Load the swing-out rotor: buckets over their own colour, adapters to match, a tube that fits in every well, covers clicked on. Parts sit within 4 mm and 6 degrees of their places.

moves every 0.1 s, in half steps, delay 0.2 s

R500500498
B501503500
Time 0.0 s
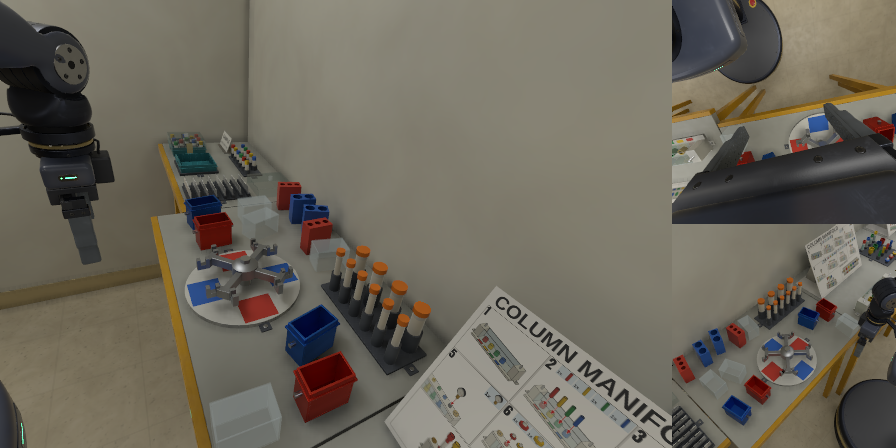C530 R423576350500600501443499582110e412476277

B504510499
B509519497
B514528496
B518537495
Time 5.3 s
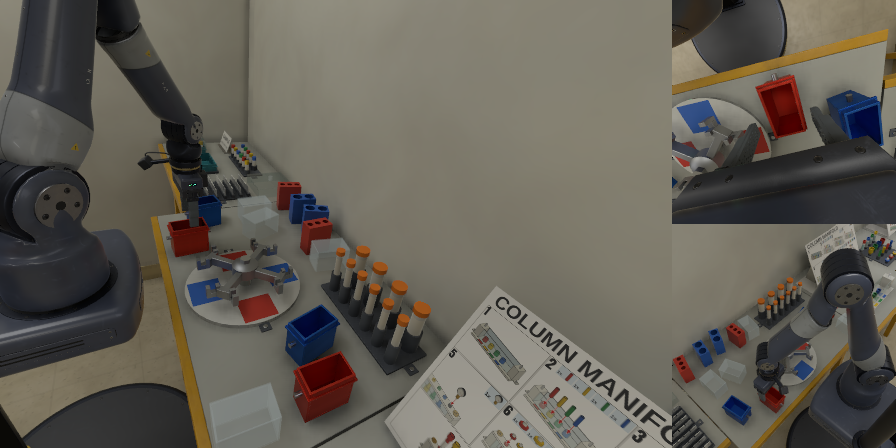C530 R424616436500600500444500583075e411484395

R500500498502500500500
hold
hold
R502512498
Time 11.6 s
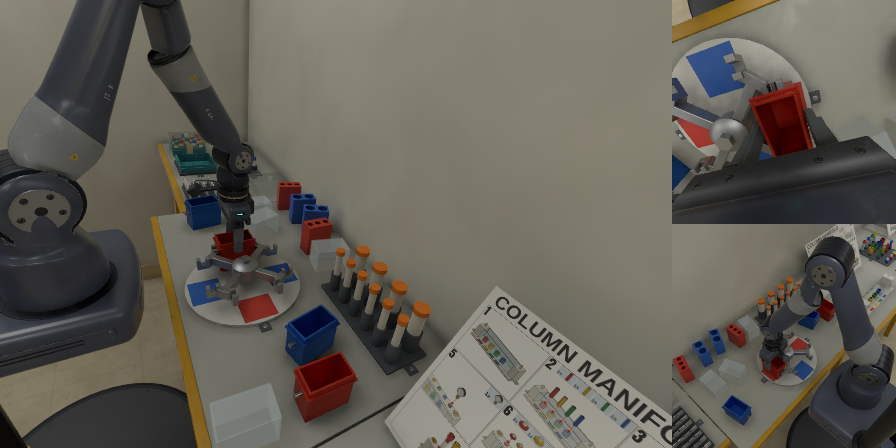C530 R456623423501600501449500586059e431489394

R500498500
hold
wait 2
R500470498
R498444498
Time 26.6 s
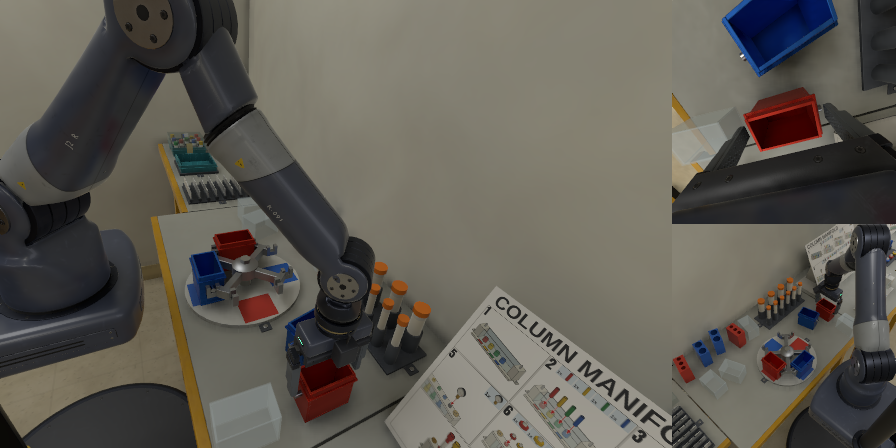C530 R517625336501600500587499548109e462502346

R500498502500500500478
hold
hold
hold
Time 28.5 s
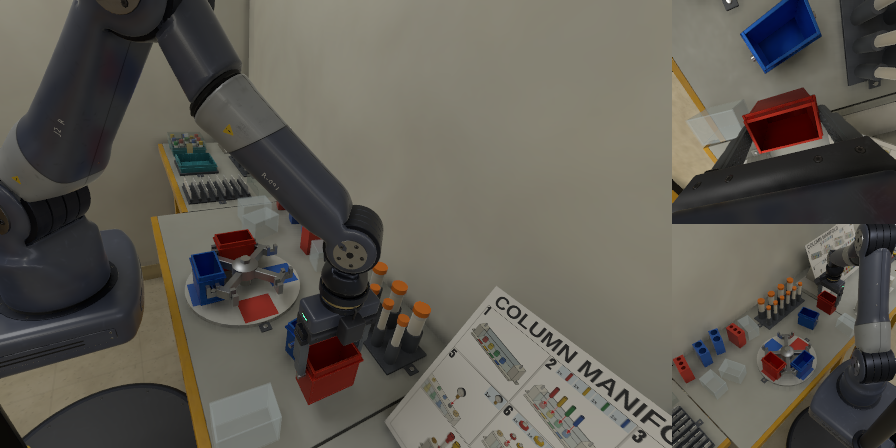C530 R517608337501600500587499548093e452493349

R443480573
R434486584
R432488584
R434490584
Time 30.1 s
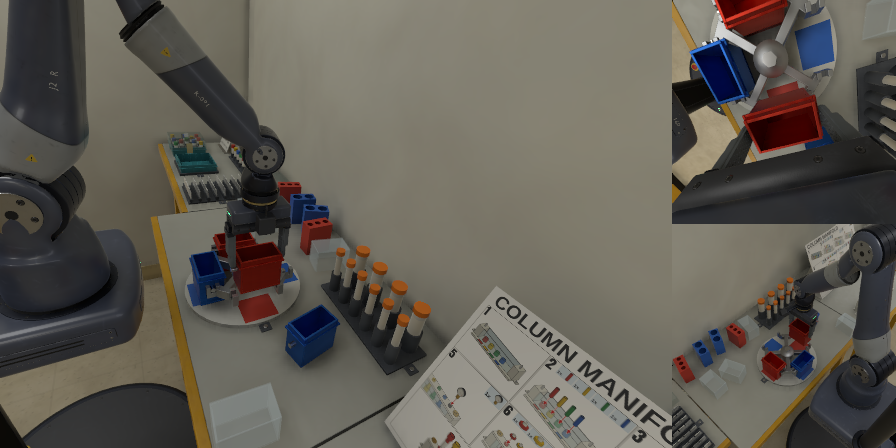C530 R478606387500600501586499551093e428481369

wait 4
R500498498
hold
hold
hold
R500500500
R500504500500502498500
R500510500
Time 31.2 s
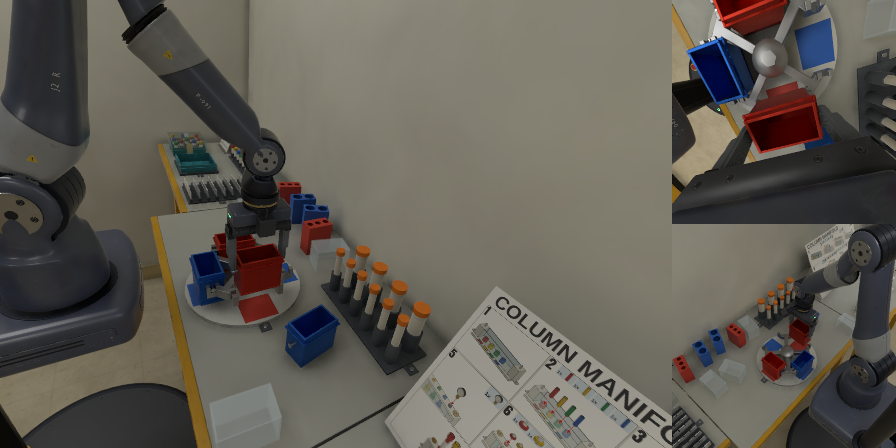C530 R478606387500600501586499551093e429481369

R500514500
R500520500
R498526500
R498534498
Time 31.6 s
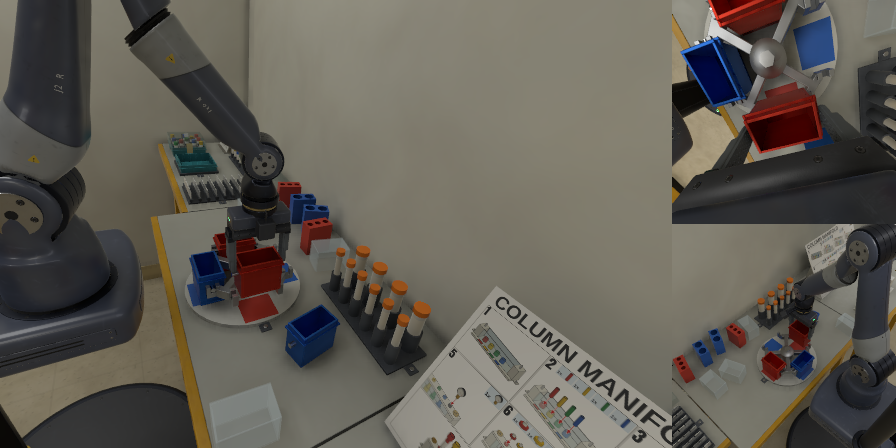C530 R479609387501600501587499550093e432482370

R500540498
R500536498
R498530500
R498522500
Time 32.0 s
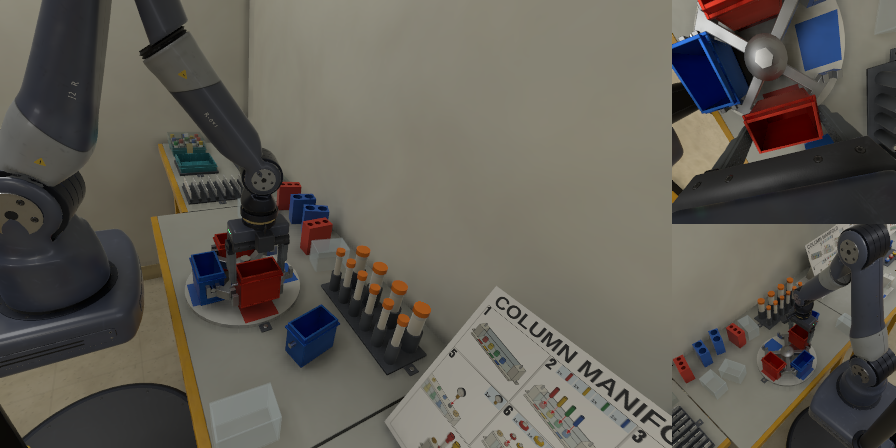C530 R479617387501600501587499550093e439486372

R498514500
R500506498
R500502498
hold
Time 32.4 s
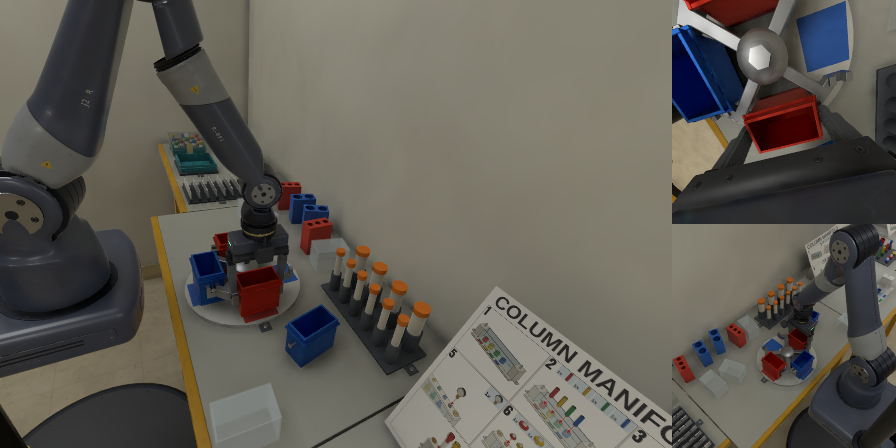C530 R479622387501600501587499550093e442488374

R498498500
hold
hold
R500500498500500500511
hold
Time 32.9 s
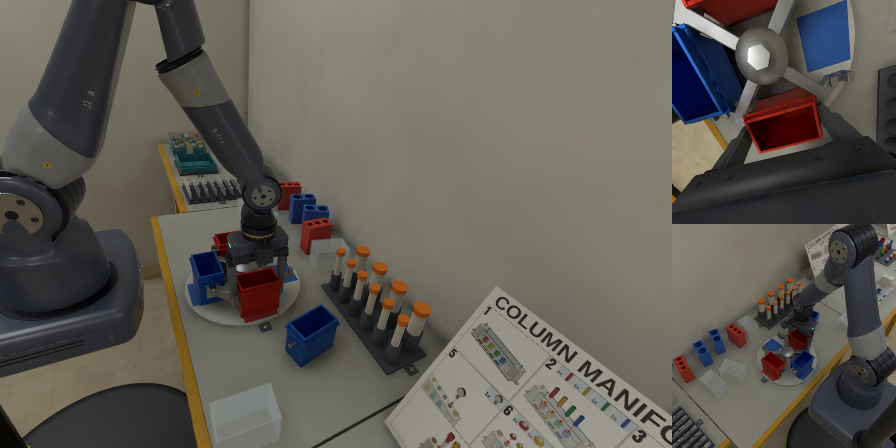C530 R479623387501600501587499550093e443488374

hold
hold
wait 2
R498474500
R500450498
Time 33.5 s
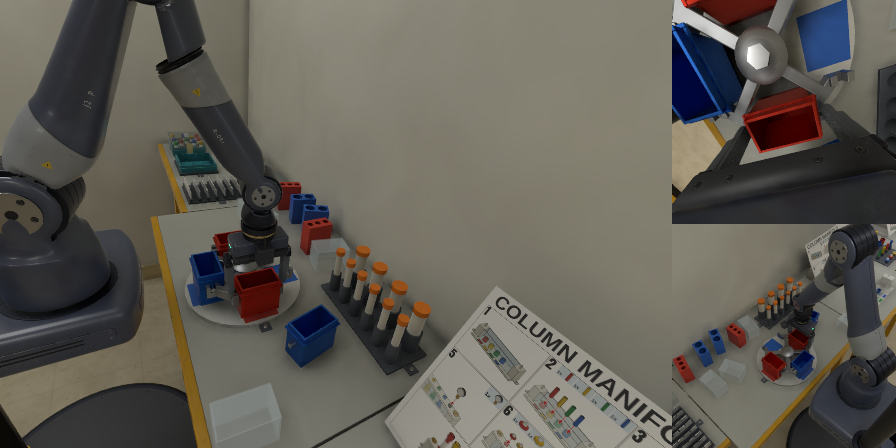C530 R479623387501600501587499550104e443488374

R505446494500496500500
R515460487500494500505
R541476470500490500500
R565492452500488500500
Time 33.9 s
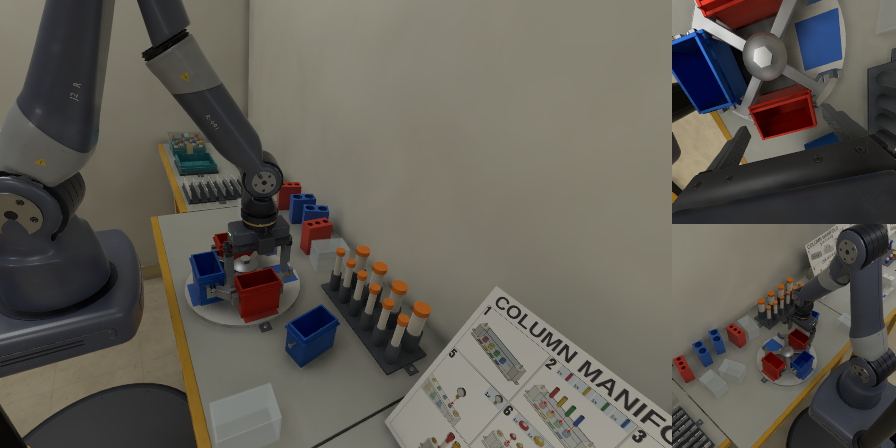C530 R479614386501600501586499552104e435484370

R576504443500486502500
R580510439500486500500
R580514439500486500500
R574514442500486500500
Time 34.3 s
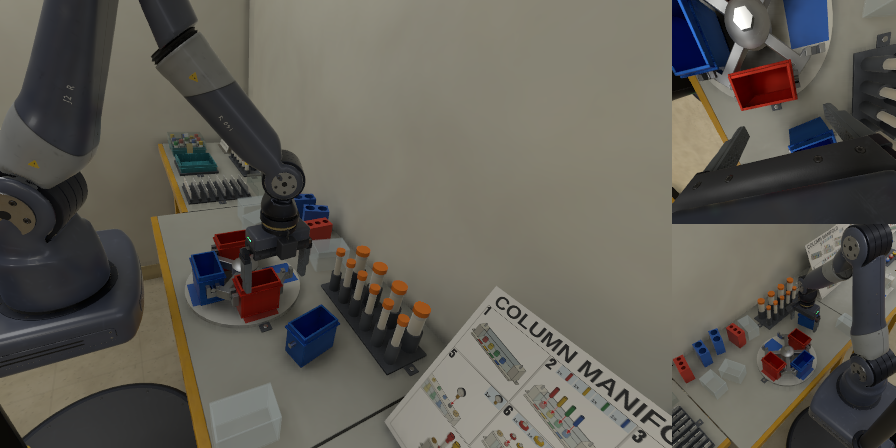C530 R493613376500600501580499559109e444488365

R561514453500488498500
R541514466500490498500
R524512480
R511510491498496500500
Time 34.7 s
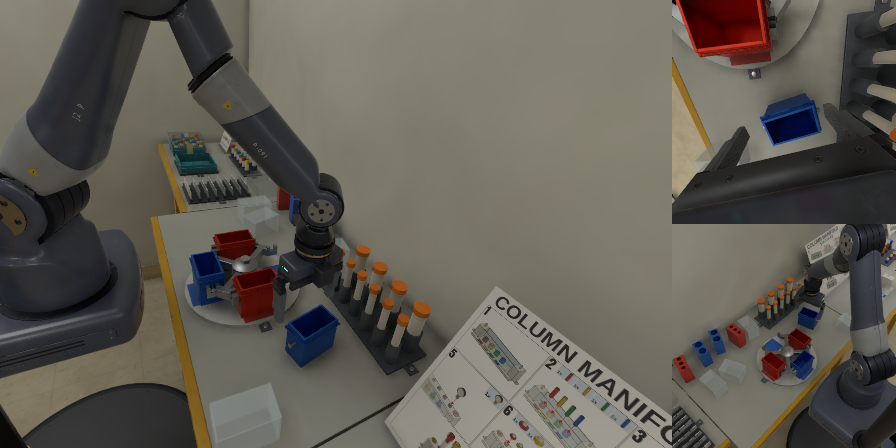C530 R507615366500600501575499566109e452492361

hold
R500502500
hold
hold
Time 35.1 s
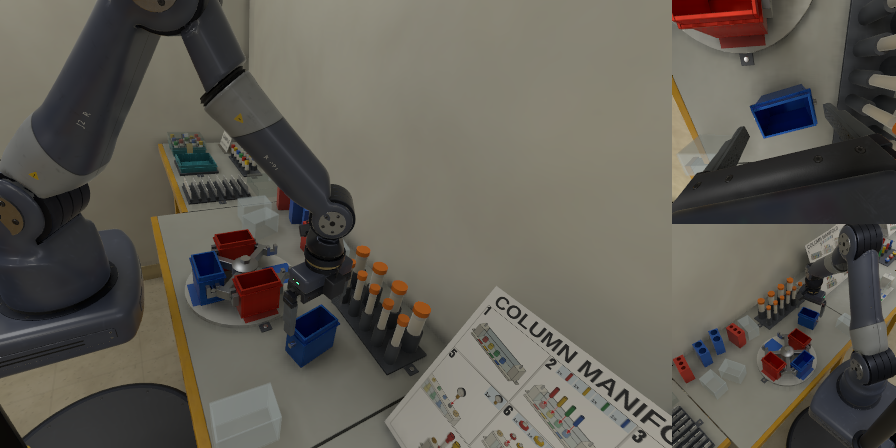C530 R510618363500600501573499569109e455495360

R498510500
R498522500
R498528500
R498528500
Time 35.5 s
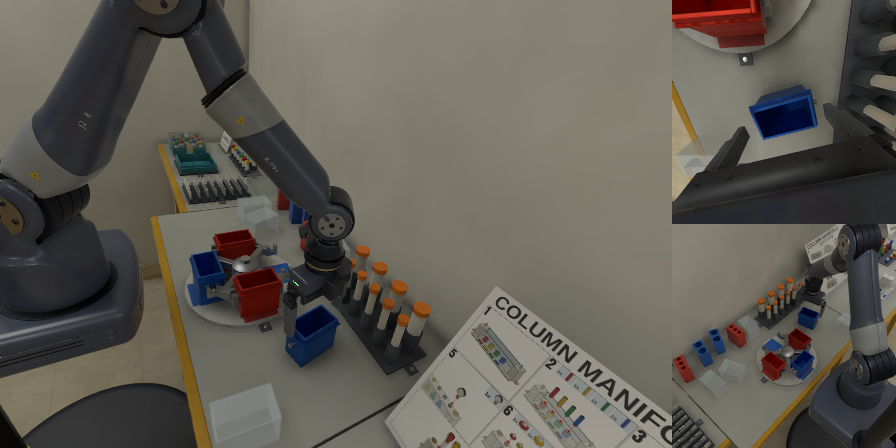C530 R510619363500600501573499569109e456495360

R498522500
R500512500500500498500
R500504498
hold
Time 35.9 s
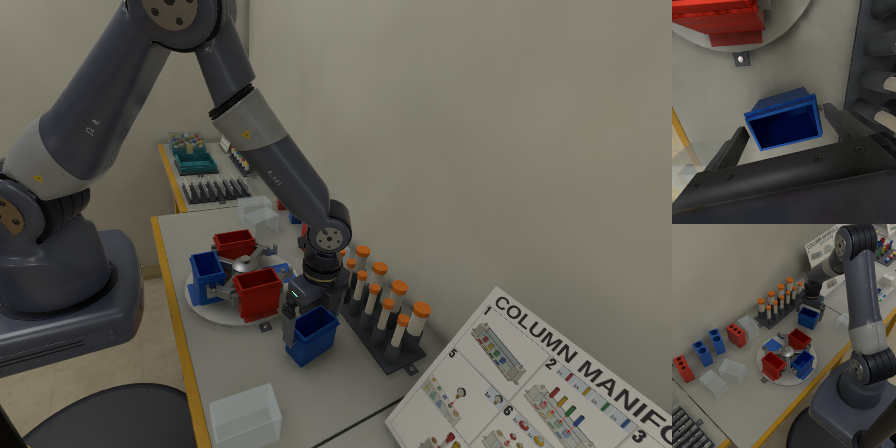C530 R510625363501600501573499569109e459498361

R498500500
R498500500500500500478
hold
hold
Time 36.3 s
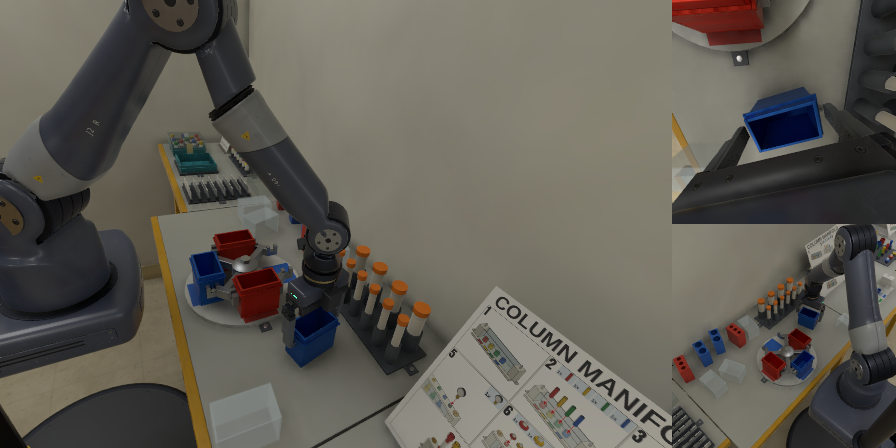C530 R510625363501600501573499569103e460499361

hold
hold
hold
R500470500500500500493
R500440500500500500504
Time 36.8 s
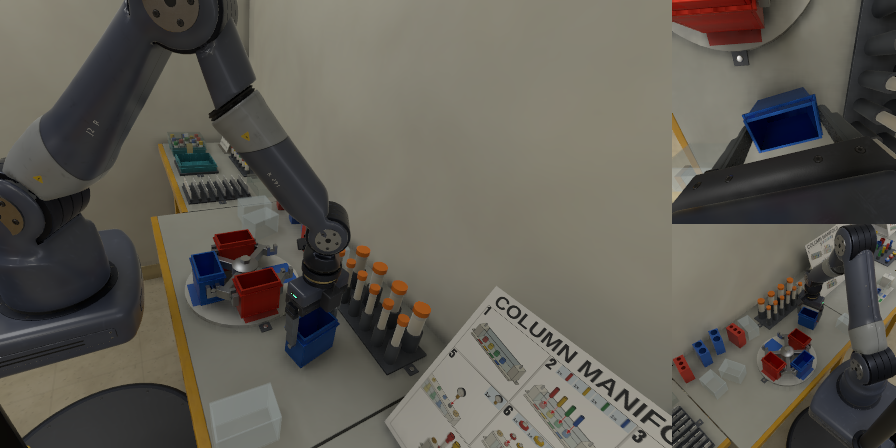C530 R510625363501600501573499569093e460499361

R500414500
R498408500
R498428504500492500500
R495458510500484500500
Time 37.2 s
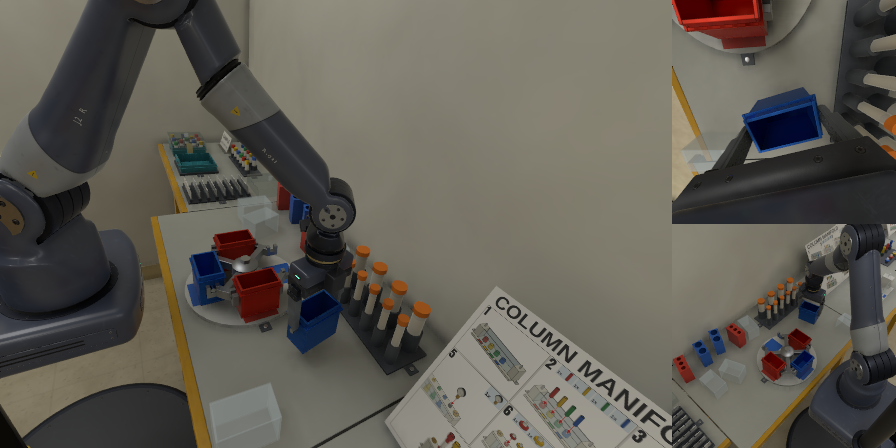C530 R510610363501600501573499569093e450491360

R493478515500478500500
R488486521500472500500
R483488535500468500500
R478486546500466500500
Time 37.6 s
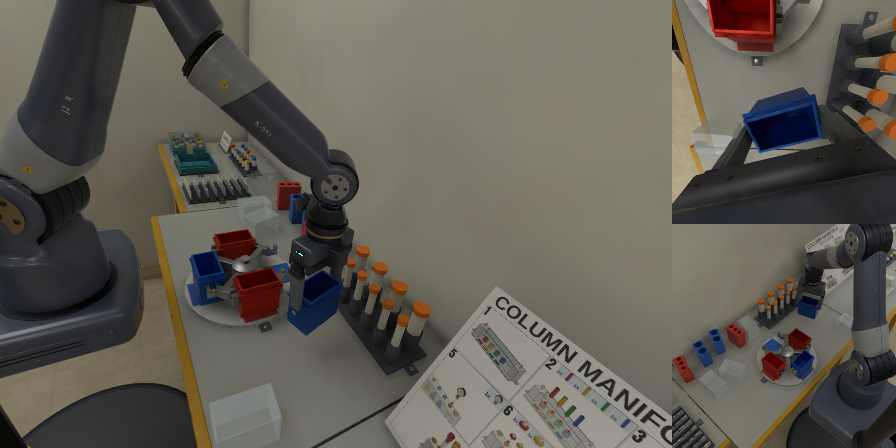C530 R509604365501600501563499577093e446489361

R473486554500466500500
R473484558502466500500
R470486560502464500500
R471488558500464500500
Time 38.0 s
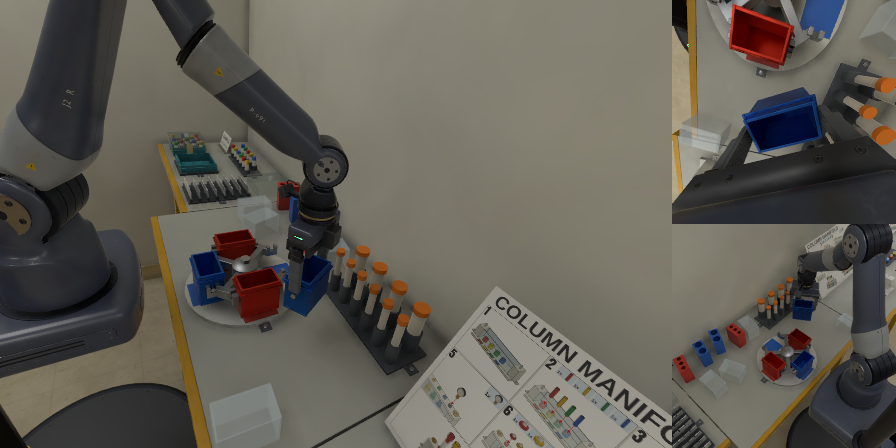C530 R504601378501600501538499592093e441486366

R471488558500462500500
R471488558500464500500
R472488560500464500500
R473488558500464500500
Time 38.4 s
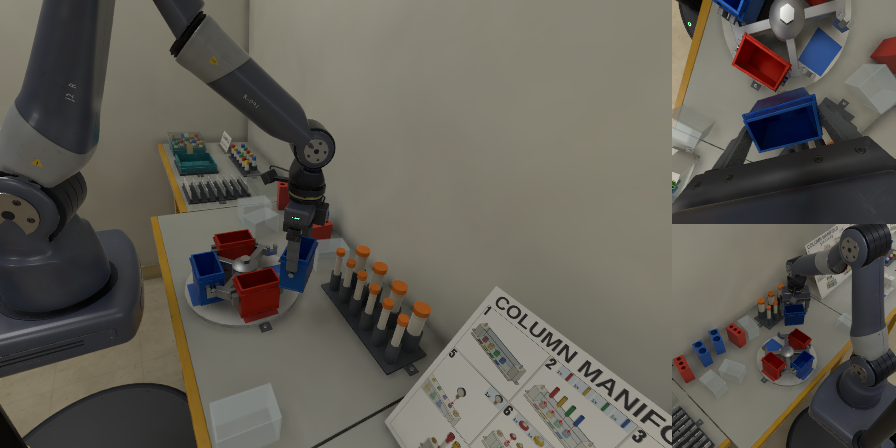C530 R497599391501600501511499599093e437485371

R473490558502462500500
R471492558502464500500
R471492558500464500500
R475494554500466500500
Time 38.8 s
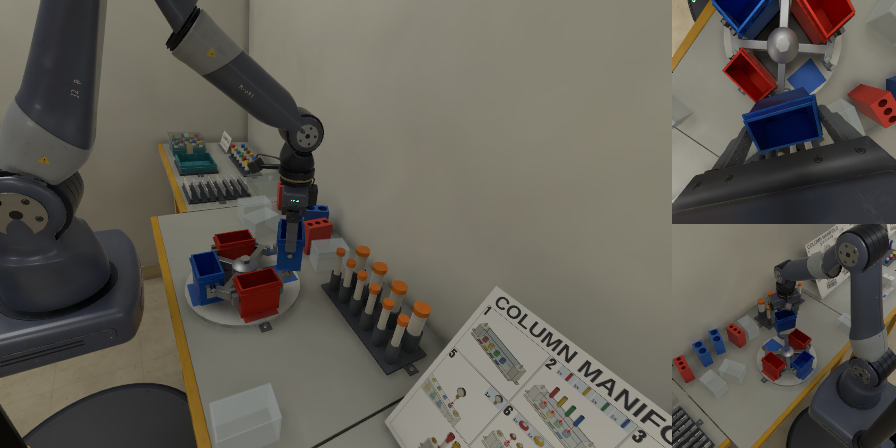C530 R491597404501600501483499599093e433484375

R480496542500468500500
R485500529500470500500
R490504519502472500500
R493510515502476500500
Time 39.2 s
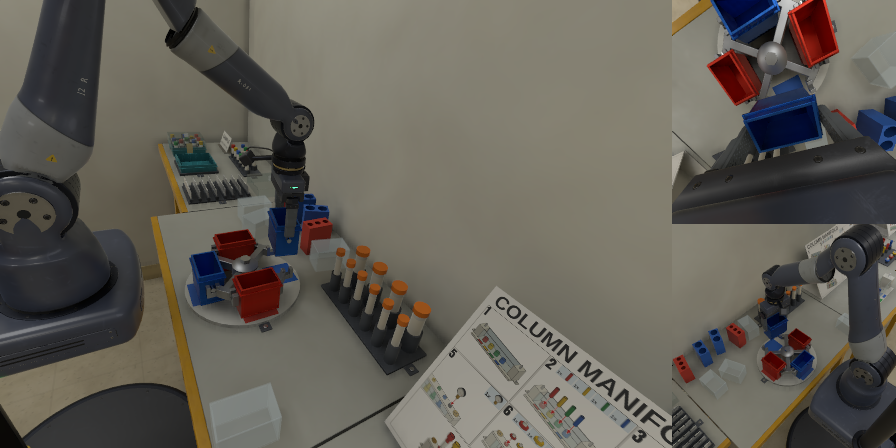C530 R487597413501600500462500593093e432484378

R493526507500486500500
R496538502
R500532498
R500518498
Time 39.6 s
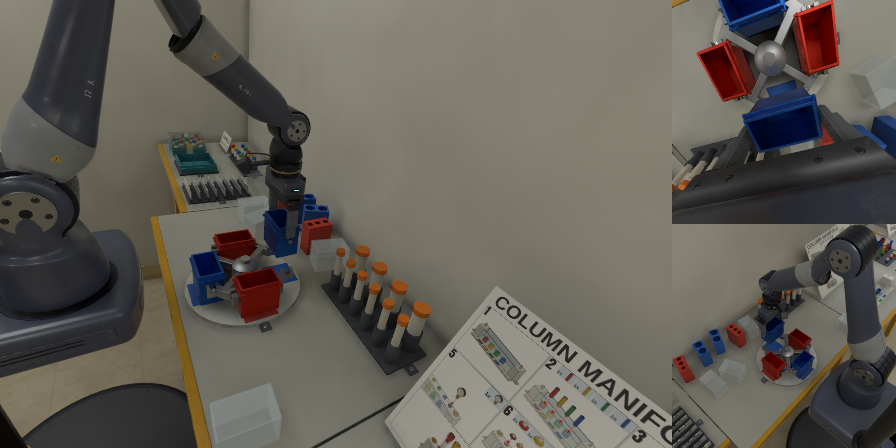C530 R486603416500600501449500586093e434486382

R498506498
hold
hold
R500496498
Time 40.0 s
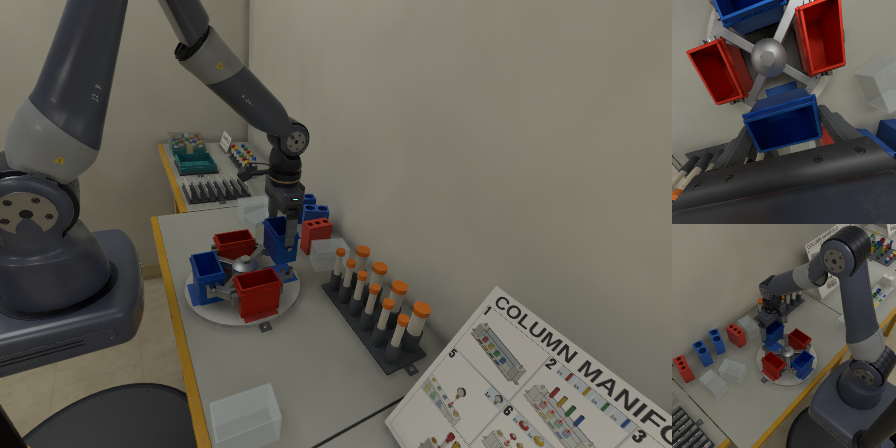C530 R486606416500600501449500586093e436487383

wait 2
R500500498
R500506498
R498510498
R498512498
R498520498
R498528498
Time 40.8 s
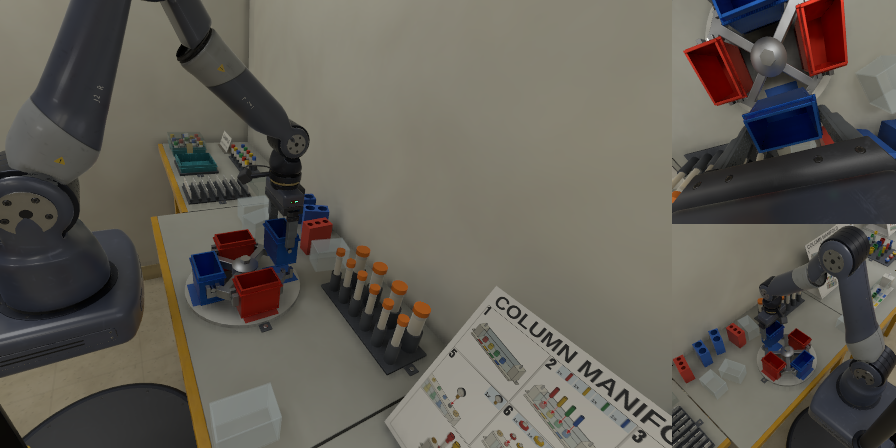C530 R486608416501600501449500586093e437488383

R498536498
R500538500
R500536498
R498530498
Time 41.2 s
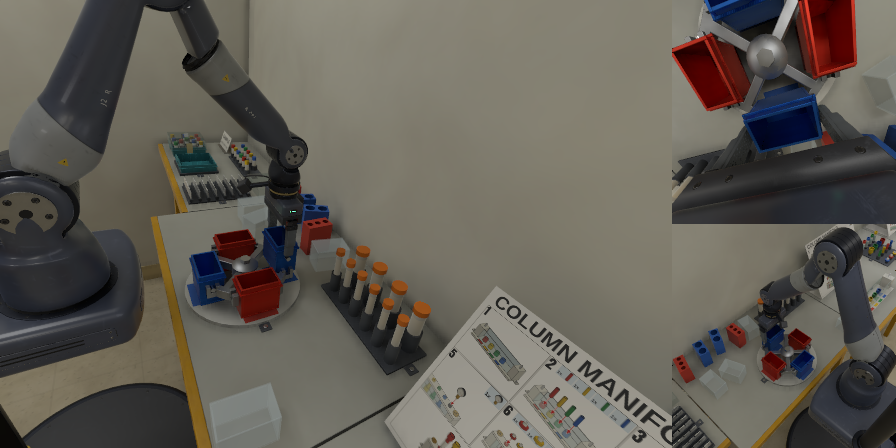C530 R486614416501600501450500586093e440490385

R498520498
R498514498
R500506500
hold
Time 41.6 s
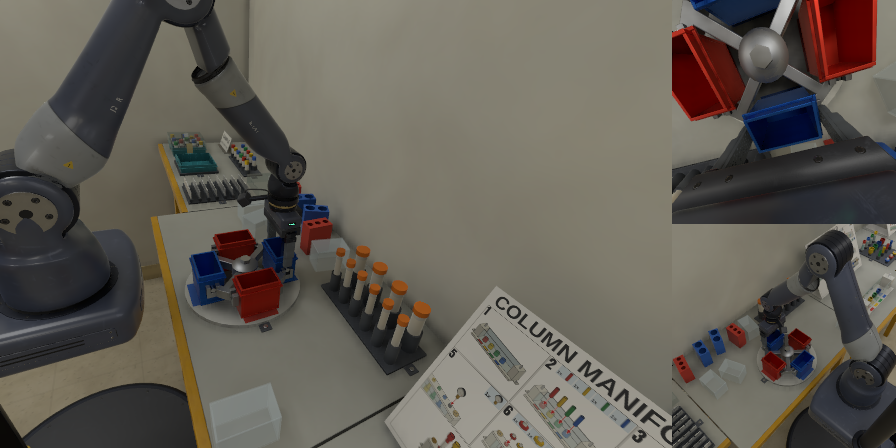C530 R486622416500600501450500586093e445494388

R498498498
hold
hold
hold
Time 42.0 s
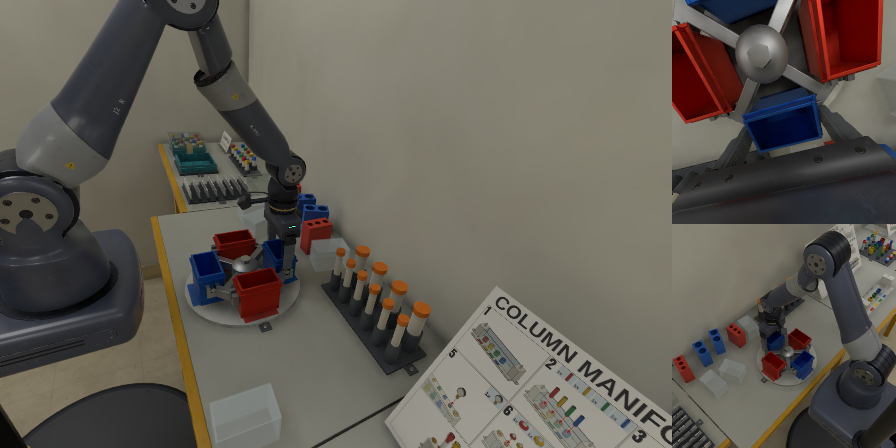C530 R486623416501600501450500586093e445494389

R500498498500500500511
hold
hold
R498500500
hold
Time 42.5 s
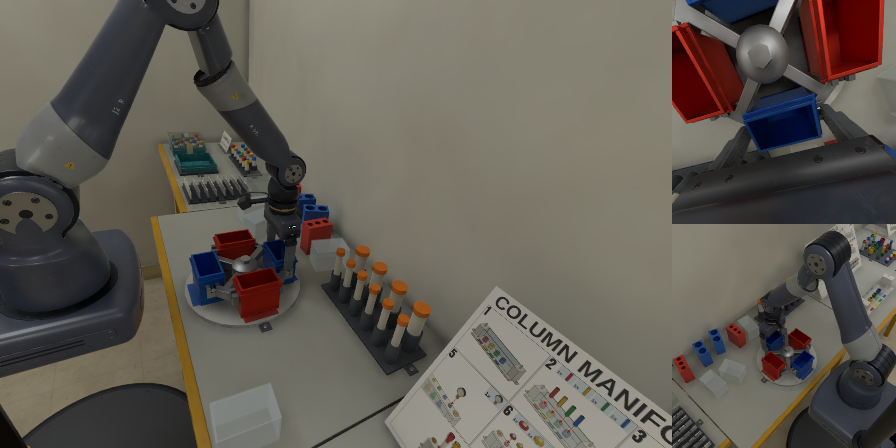C530 R486623416501600501450500586104e445494389

hold
hold
R500474498
R500450500
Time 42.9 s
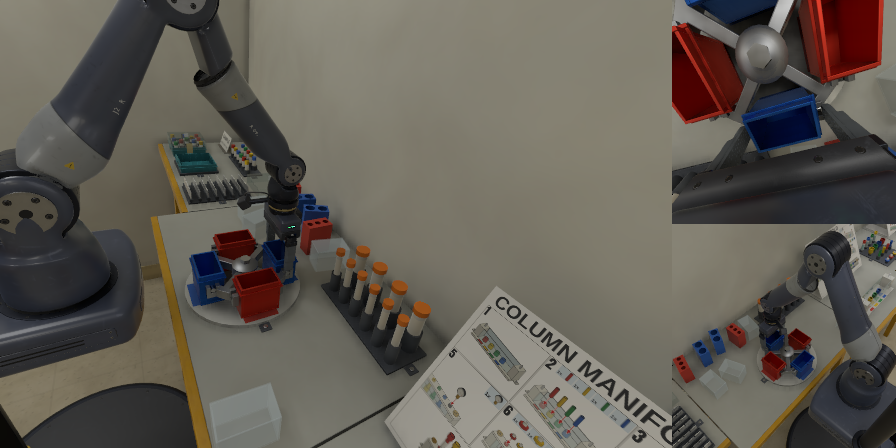C530 R486623416500600501450500586104e445494389

R505446509
R514458521500500500460
R530476547500498500460
R544488572500498500460
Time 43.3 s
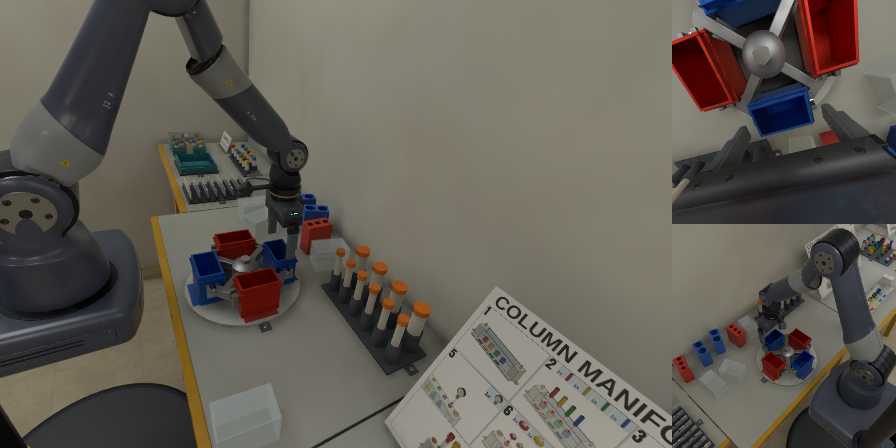C530 R487613418501600501450500586099e441491386

R550498587500498502468
R554500589500498500500
R554504589
R550506585502498500500
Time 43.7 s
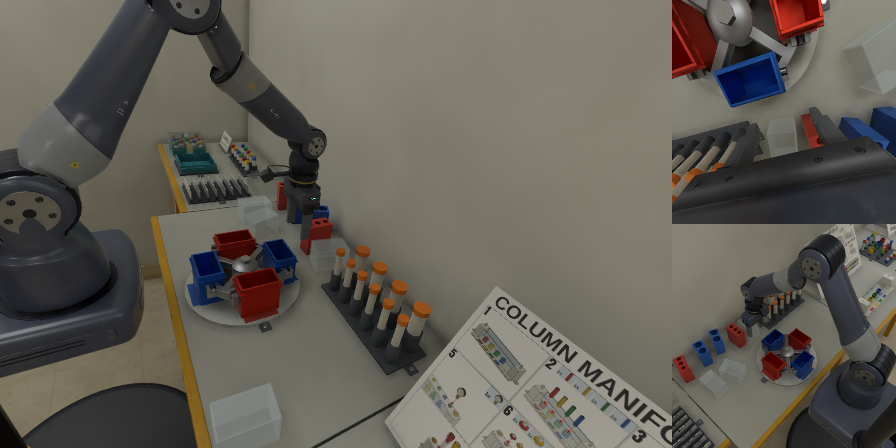C530 R498611436500600500448500585063e447498395

R542508570502496500500
R530510549
R518510528
R509508513
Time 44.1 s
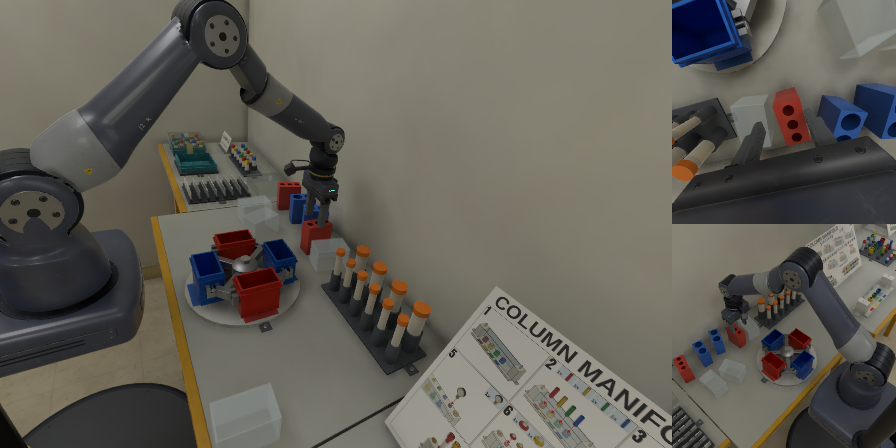C530 R506613450500600500447499585058e452507403

hold
hold
hold
hold
R498510498
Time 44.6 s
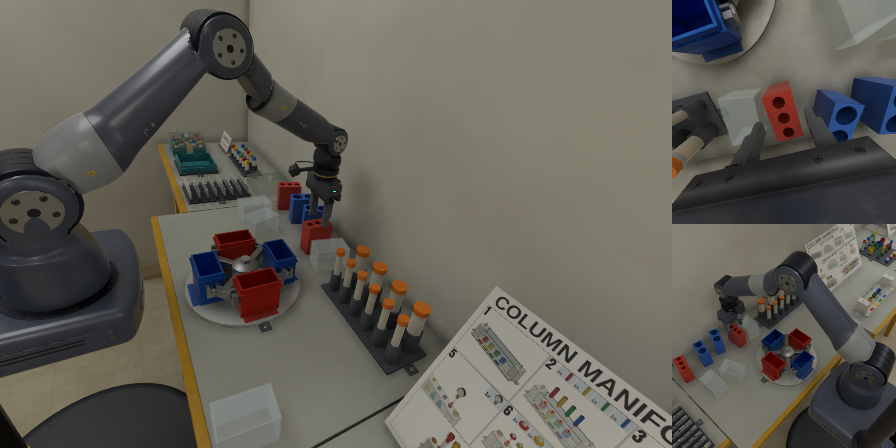C530 R508615453500600501446499584058e453511405

R498518496500498498500
R498524496
R498522498
R498516498
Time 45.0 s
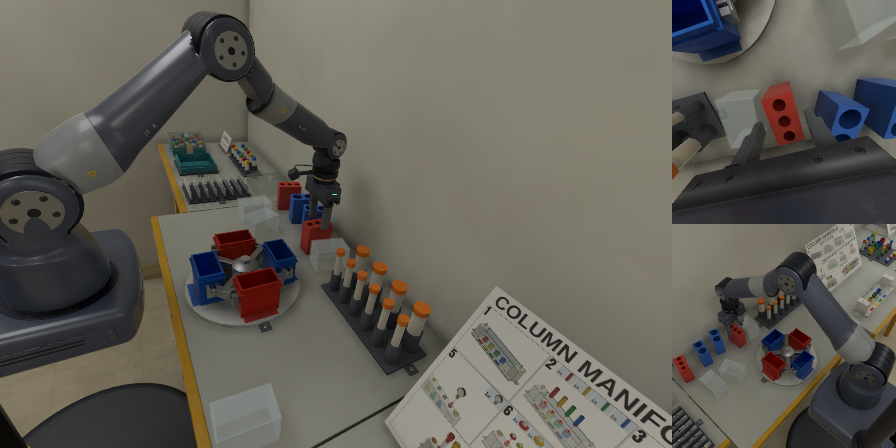C530 R508617453501600501446500584058e454512406

R500508498
R500504498
hold
hold
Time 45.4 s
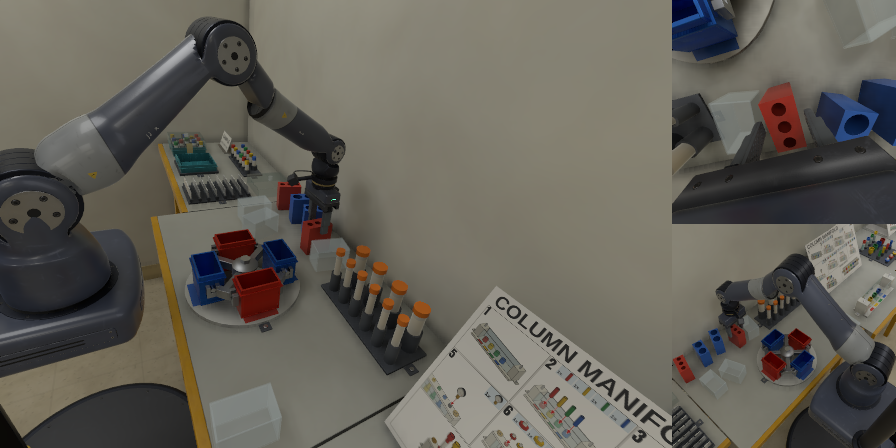C530 R508621453501600501446500584058e455513407

R498496498500500500479
hold
R498498498
hold
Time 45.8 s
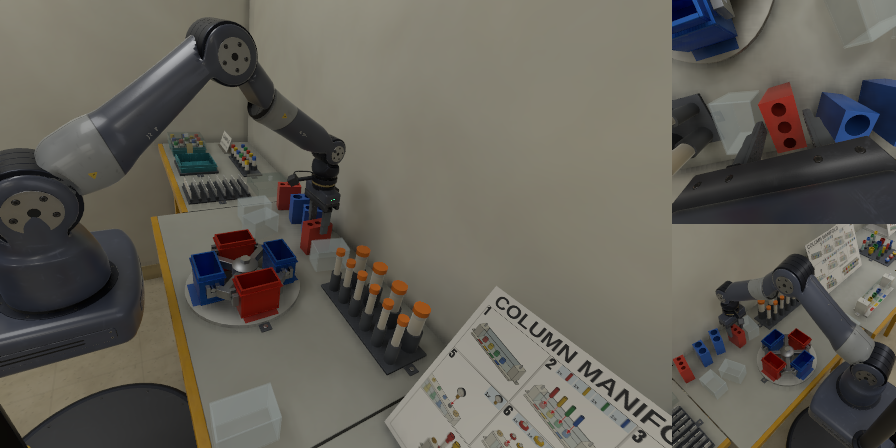C530 R508621453501600501446500584045e455514407

hold
hold
R498498498500500500494
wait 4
R500478498
R496456498
R479446488
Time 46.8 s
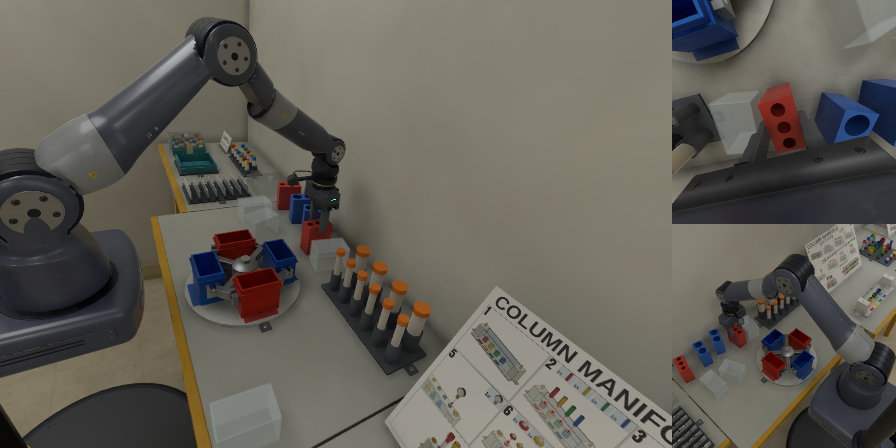C530 R508621453501600500446500584042e455513407

R458448474500502500500
R439448462
R426448457500502500500
R420450452
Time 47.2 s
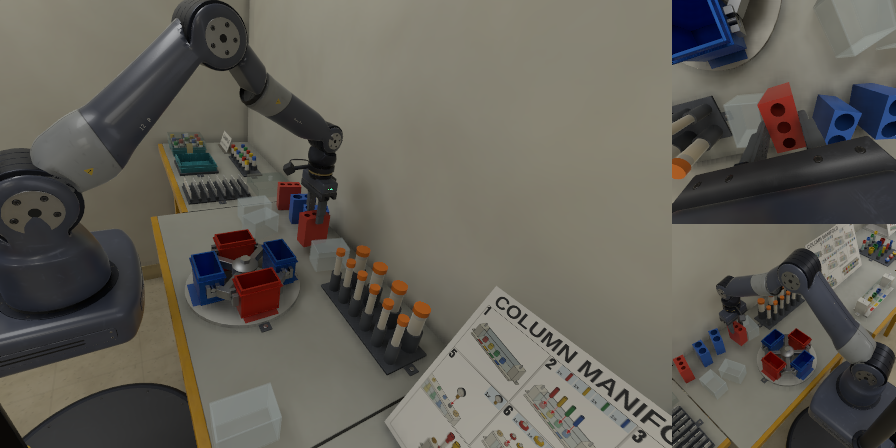C530 R503612450501600501446500584042e450506403

R418452450500502502500
R416454450
R416458452
R416462450500502500500
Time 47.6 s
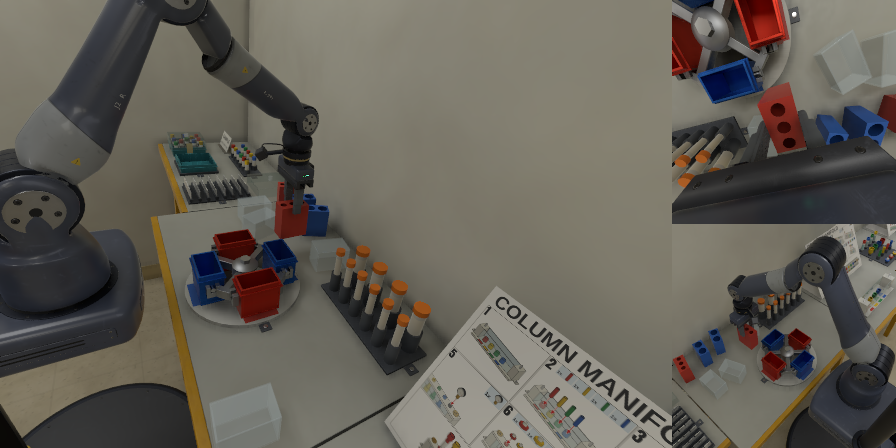C530 R485600439501600501448500585042e433489391

R414466450
R414474450
R422486453
R445504467500502502500
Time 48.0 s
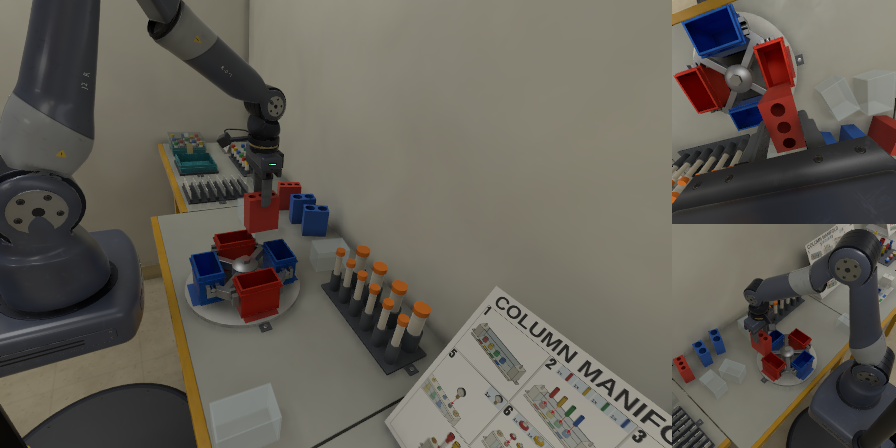C530 R469593430501600501448500586042e422482382

R471518483
R491520493
R498516498
hold
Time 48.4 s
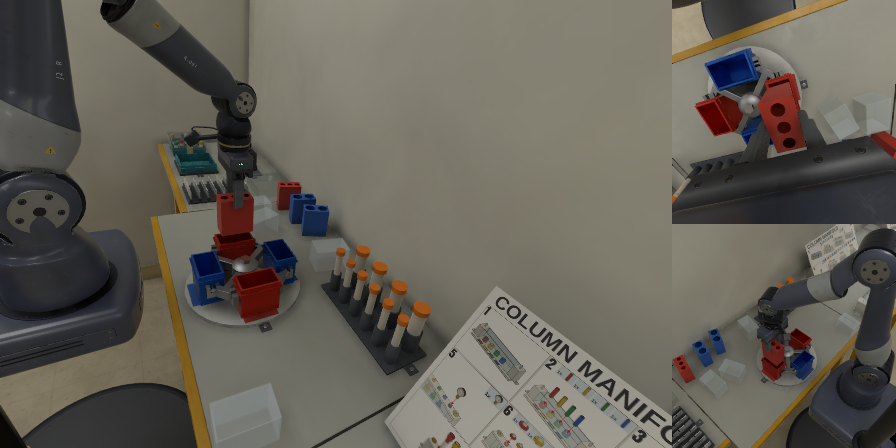C530 R456595423500600501449499586042e415479376

hold
R500498498
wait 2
R500502500
R500506500500498500500
